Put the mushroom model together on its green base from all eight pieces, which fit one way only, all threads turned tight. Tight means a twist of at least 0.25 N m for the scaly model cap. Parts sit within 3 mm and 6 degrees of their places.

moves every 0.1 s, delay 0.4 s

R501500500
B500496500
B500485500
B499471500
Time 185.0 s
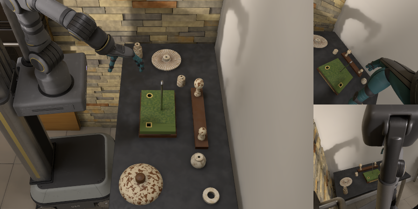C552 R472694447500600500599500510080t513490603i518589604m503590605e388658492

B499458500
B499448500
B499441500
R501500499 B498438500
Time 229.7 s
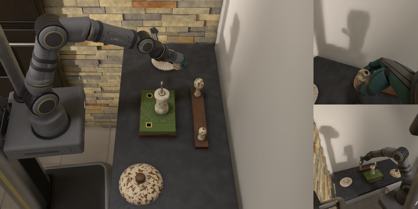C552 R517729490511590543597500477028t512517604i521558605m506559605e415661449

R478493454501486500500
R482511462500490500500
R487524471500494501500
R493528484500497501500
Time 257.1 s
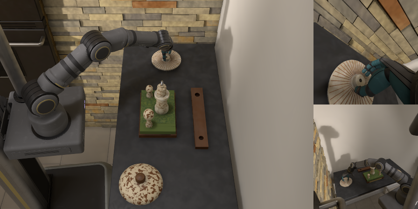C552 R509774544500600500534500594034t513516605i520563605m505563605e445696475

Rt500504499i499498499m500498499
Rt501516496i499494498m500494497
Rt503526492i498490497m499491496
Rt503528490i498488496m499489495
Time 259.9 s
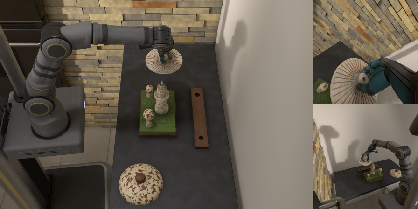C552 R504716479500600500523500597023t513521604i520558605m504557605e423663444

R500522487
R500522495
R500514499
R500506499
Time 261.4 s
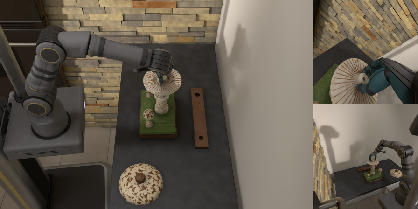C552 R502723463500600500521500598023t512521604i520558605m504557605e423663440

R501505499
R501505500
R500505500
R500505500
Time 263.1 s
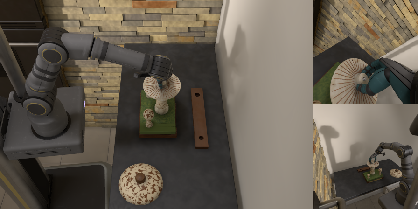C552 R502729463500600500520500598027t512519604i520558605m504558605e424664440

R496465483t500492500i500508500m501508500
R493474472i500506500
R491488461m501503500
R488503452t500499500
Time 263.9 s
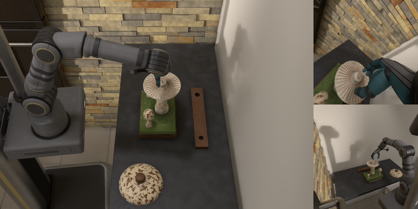C552 R499716451500600500520500598044t512511604i520567605m505567605e420662437

R487528448e510506490
R487529449
R487530450
R487530449
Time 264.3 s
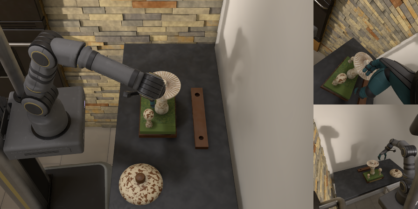C552 R494724432500600501520499598044t512511604i520567605m505567605e421663433

R488530450
R489530451
R489529454
R490527460
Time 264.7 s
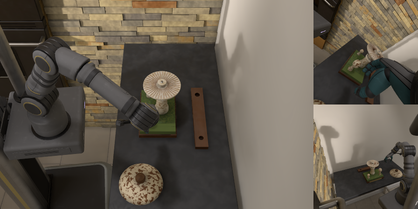C552 R489734413500600500520500598044t512511604i520567605m505567605e426666428

R491524467
R494520476
R496517484
R498510492
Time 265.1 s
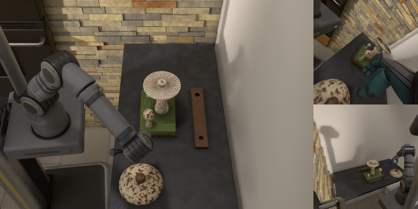C552 R485745396500600500520500598044t512511604i520567605m505567605e431672419

R500505497
hold
hold
hold
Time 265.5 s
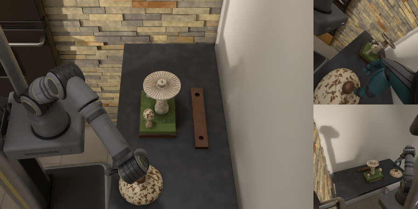C552 R482753387500600500520500598044t512511604i520567605m505567605e434676415

hold
hold
R500500501
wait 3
R500509501500501500500
R501519500
R501529500
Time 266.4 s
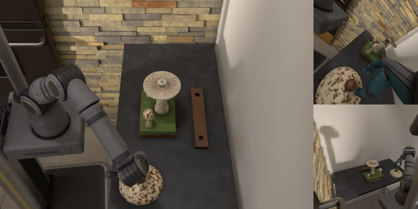C552 R482753387500600500520500598044t512511604i520567605m505567605e434676415

R501532499t500503500i500497500m500497500
R500528500t500505500i500495500m500495500
R500521500t500505500i500495500m500495500
R500512500t500505500i500495500m500495500
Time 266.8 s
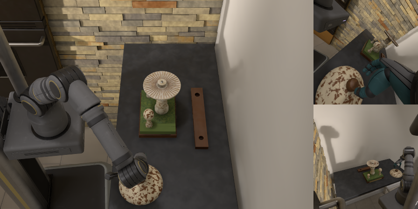C552 R483759387500600500521500598044t512511604i520567605m505567605e435677414

Rt500504500i500495500m500495500
Rt500499500i500495500m500495500
Rt501500500i499500500m500499500
Rt501513498i499495499m500495498
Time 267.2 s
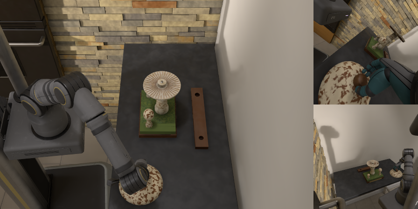C552 R483768387500600500521500598033t512516604i520561605m505561605e437681412

Rt502526493i499490497m500490496
Rt503532488i498485495m500486494
Rt503531489
Rt503531488i498484495m499484494
R500498501
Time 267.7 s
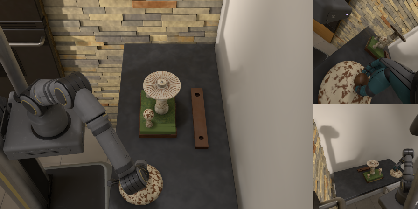C552 R483768387500600500521500598030t512517604i520559605m505559605e437681412

R500488501
R500474503
R499458508500498500500
R498447514500495500500e487479518
R498442521500491500500
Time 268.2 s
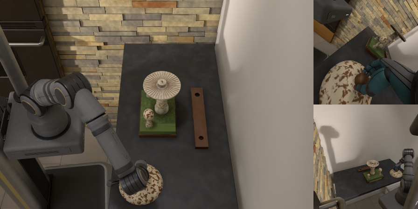C552 R483766387500600500521500598028t512519604i520559605m504559605e437680412

R498442528500489500500
R499445534500487500500
R500448538501487500500
R502452542501487500500
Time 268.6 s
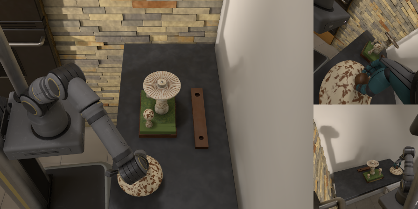C552 R482748393500600499514500599028t512519604i520559605m504559605e432673418

R503454544501487501500
R505457547500486501500
R507459548500486500500
R509463551500487500500
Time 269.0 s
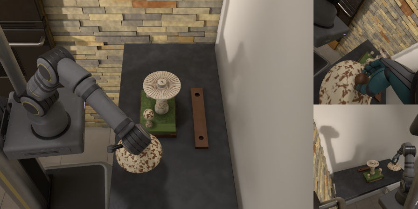C552 R482731405500600500500500600028t512519604i520559605m504559605e425666426

R512465552501487500500
R515469553501487500500
R518473554501487500500
R521478555501487500500
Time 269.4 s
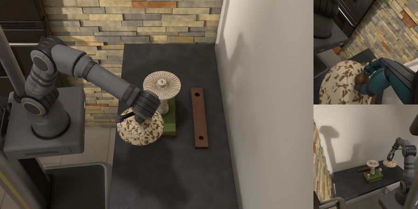C552 R485715425500600499481501598028t512519604i520559605m504559605e422663432

R524484555500487500500
R528493554500488500500
R528503550500490500500
R524515538501494500500
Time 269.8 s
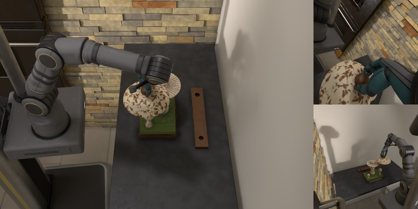C552 R490706442500600500467500594028t512519604i520559605m504559605e426665435

R516524524501497500500
R509527510
R503523503
R501514500
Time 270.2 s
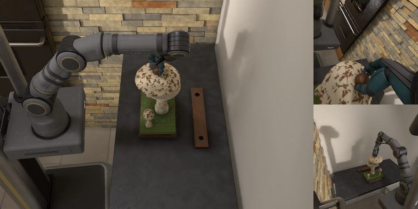C552 R500706460500600499455501589028t512519604i520559605m504559605e438673440

hold
hold
hold
hold
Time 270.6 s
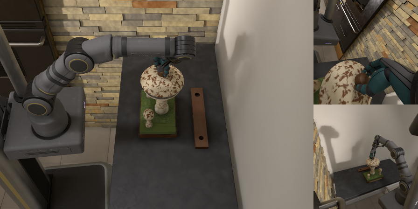C552 R502715463499600500454500589028t512519604i520559605m504559605e440674441

hold
R499499499
hold
hold
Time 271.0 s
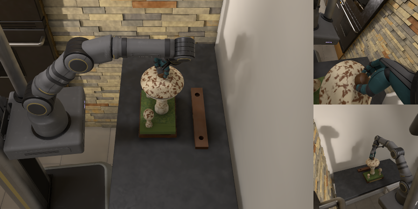C552 R503715463500600500454500589028t512519604i520559605m504559605e440674441

R500498499
hold
hold
hold
R500500499
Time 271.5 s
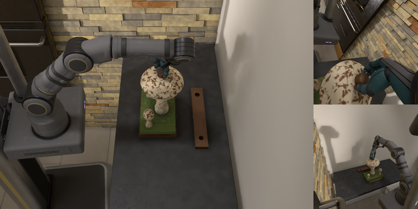C552 R502715463500600500454500589028t512519604i520559605m504559605e439674440

R499501498
R499503497
R499504498
R500505499
R500505500
R500505500
R499505499
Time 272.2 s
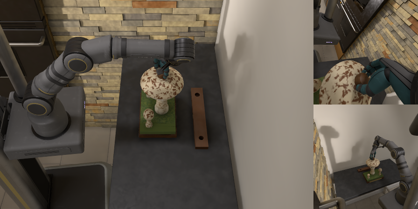C552 R502716462500600500454500589028t512519604i520559605m504559605e439673440

R499504499
hold
R500500499
hold
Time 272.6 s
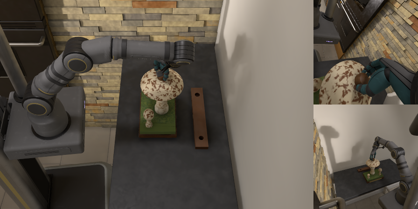C552 R502719462500600500454500589028t512519604i520559605m504559605e439673440

hold
R500500499500522500500
R500500500500544500500
R499500499500560499500
R500500499500564500500
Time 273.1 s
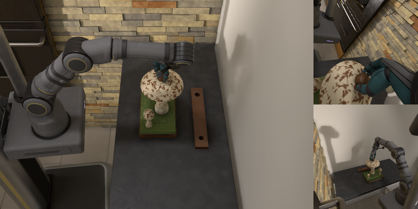C552 R502719462500600500454500589028t512519604i520559605m504559605e439673440

R500500499500565500500
R500500499500564500500
R500500499500562499500
R500500499500560500500
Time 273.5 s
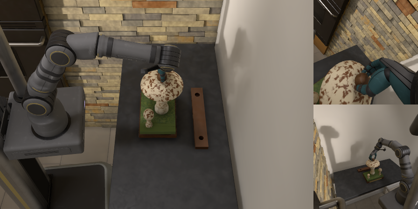C552 R502720463500600500515500599028t511519604i520559605m504559605e424663440

R500500499500556500500
R500500499500553500500
R500501499500551499500
R500501500500551499500
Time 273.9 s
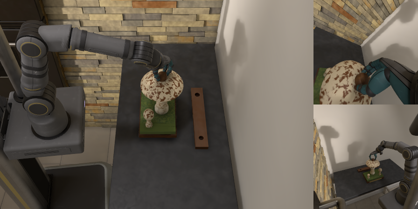C552 R502720463499600500586501551028t511519604i520559605m504560605e406658441

R500500499500552500500
R500500499499556500500
R500500499499561500500
R500500499499564500500
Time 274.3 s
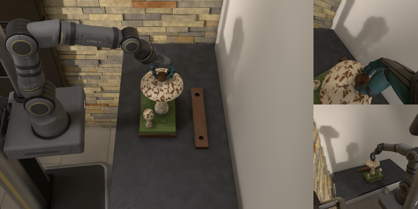C552 R502720463499600500600501498028t511519604i520559605m505560605e401658442

R501500499499565500500
R501500499499565500500
R500500499499564500500
R500500499499564500500
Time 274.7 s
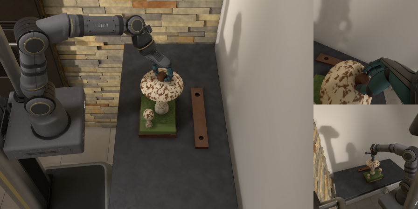C552 R502720463500600501565501424028t512519604i520559605m505560605e411659446

R500500499500563501500
R500500499500546501500
hold
R499500499500507500500
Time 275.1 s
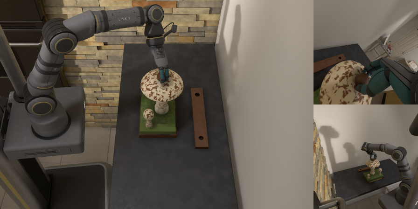C552 R502720463500600500500500400028t512519604i520559605m505560605e429668454

R499500499500501500500
hold
R500499499500500500500
hold
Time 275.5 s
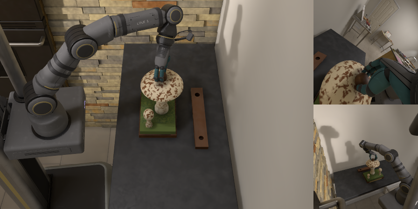C552 R502720463500600500460500408028t512519604i520559605m504560605e438675457

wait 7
R500500499500498500500t502518496i498491498m500491497
R500501499500494500500t500502500i500499500m500499500
R500501499500476500500t500499500i500501500m500501500
R500501500500457500500t500499500i500502500m500502500
R500500500500443500500t499499500i500502500m500502500
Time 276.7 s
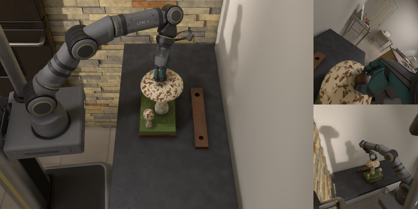C552 R502720462500600500461500408029t512518604i520559605m504560605e438675457

R500500499500439500500t499498500i500502500m500502500
R500499499500438500500t500494500i500506500m500506500
R499499499500438500500t501495500i500505500m501505500
R499499499500438500500t501498500i500502500m501502500
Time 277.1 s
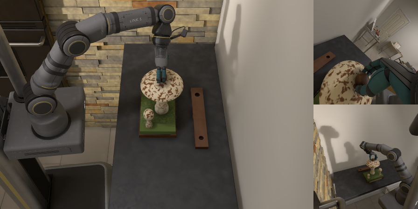C552 R502720463500600500514500401034t512516604i520562605m504562605e429668454

R500499499501439500500
R500499499501442500500t500501500
R501499499501445500500
R501499499501447499500
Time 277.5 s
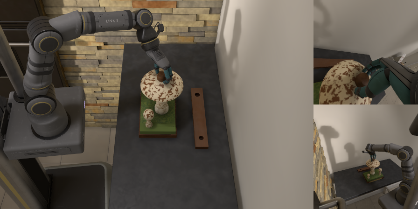C552 R502720463499600499573500432043t512511604i520567605m505567605e411659446

R502499498501449499500
R502499498501450499500
R502498499501449500500
R502499500502446500500
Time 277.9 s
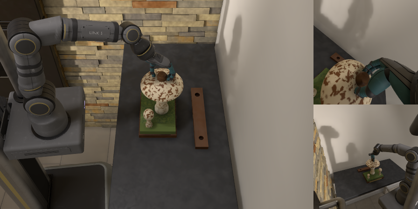C552 R502720463499600499600501497041t513512604i520566605m505566605e402658442

R503498500502442500500
R503499500502439500500
R502499500501438501500
R501499500501438501500
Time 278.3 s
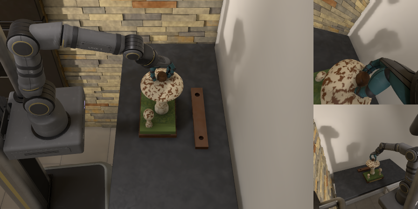C552 R502720462500600498582501558041t513512604i520566605m505566605e406658441

R501499500501438501500
R500500500501441501500t500503500i500497500m500497500
R500500499501458501500t500505500i500495500m500495500
R500500499501478501500t500505500m500495500
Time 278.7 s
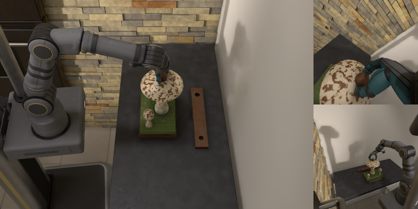C552 R502720462501600499509501600041t513512604i520566605m505566605e423663441

R500499499500493501500t500504500i500495500m500495500
R500500499500502501500t500504500i499500500m500497500
R500500500500522501500t500504499i499498500m500497499
R500500499500544500500t501516496i499492498m500492497
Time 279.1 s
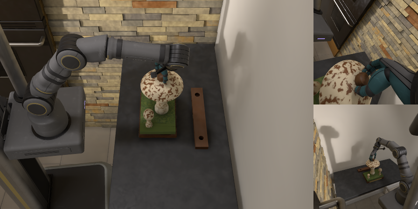C552 R502720462501600500463500593033t513516604i520562605m505562605e436671440

R500499499500559500500t503527491i499486496m499486495
R500499499500564500500t505530489i498484496m499485494
R500499500500565500500t505530489i498484496m499484494
R500499500500565500500t505530489
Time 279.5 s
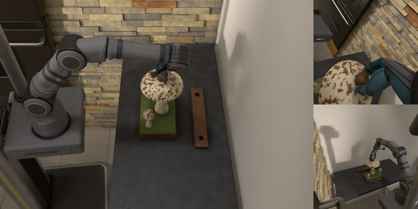C552 R502720463500600500485500599030t511518604i520561605m505561605e432668440

R500499500500561499500i498483495
R500499499500557499500
R500499500500554499500
R500499500500551500500
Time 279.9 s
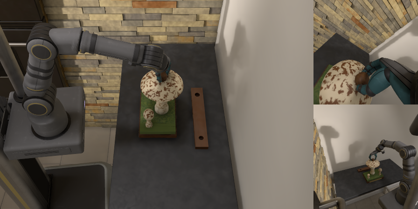C552 R502720462499600499561501579028t511519604i520560605m504559605e412659441

R500499500500550500500
R500500500500553500500
R501499500499556499500
R501499500499560499500
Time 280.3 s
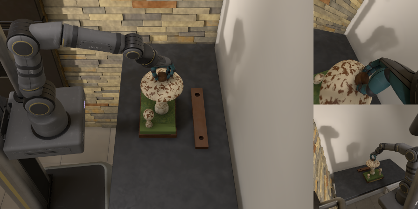C552 R502720462499600500599501514028t512519604i520560605m504559605e402658441

R501499500499563499500
R501499500499565499500
R501499499499565500500
R501499499499565500500
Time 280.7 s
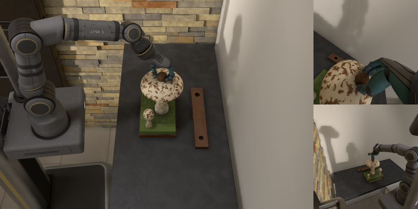C552 R502720462499600501589501455028t512519604i520560605m504559605e406658444

R501499499499564501500t505526491i498486496m501487495
R501499499499546501500t502512498i499494499m500495499
R501499499499521500500t500499500i500501500m499500500
R501499499500487500500m499501500
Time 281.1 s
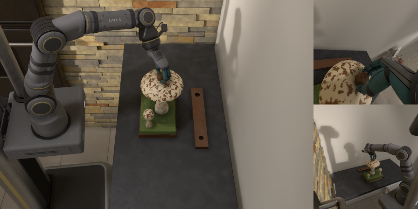C552 R502720463500600501529501404028t511519604i520560605m504559605e422664451

R501499499500461500500t501499500i500502500m500502500
R500499499500444500500t501499500i500502500m500502500
R499499499499438500500t500496500i500505500m500504500
R499499499500436500500t500494500m501505500
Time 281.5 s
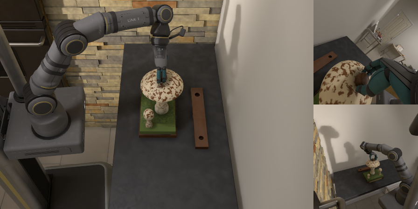C552 R502720463500600500496500400032t511516604i520561605m503560605e430669454

R500500500500436500500t501495500m501503500
R500500499500437500500t501499500m501501500
R500500499500440500500m501500500
R500499499501443500500t500502500
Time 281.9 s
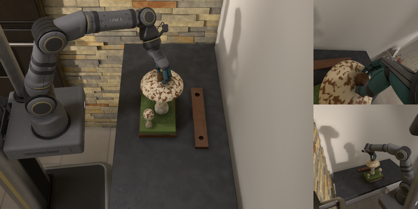C552 R502720463499600500564500423039t512513604i520565605m504565605e414660447

R501498499501447499500
R502498498501449499500
R502499498501449499500
R502499499501447500500
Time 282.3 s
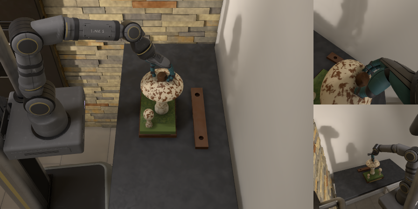C552 R502721463498600499599501489042t513512604i520566605m505566605e402658442

R502499501501443500500
R502499501501439500500
R502499501501436500500
R501499500502435500500
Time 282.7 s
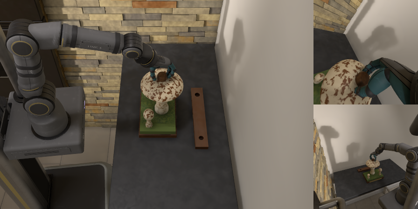C552 R502720462499600499586501550041t513512604i520566605m505566605e405658441

R501500500501435501500
R501500500501436501500t500501500i500499500m500499500
R501501499501451501500t500505500i500495500m500495500
R500500499501471501500m500495500
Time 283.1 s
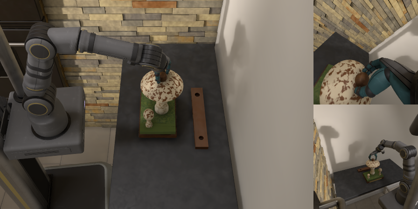C552 R502720462501600499517501599041t513513604i520566605m505566605e421662441

R499500499t500505500i500495500m500495500
Rt500504500i500495500m500495500
Rt500501500i500499500m500498500
Rt501514497i499494499m500493498
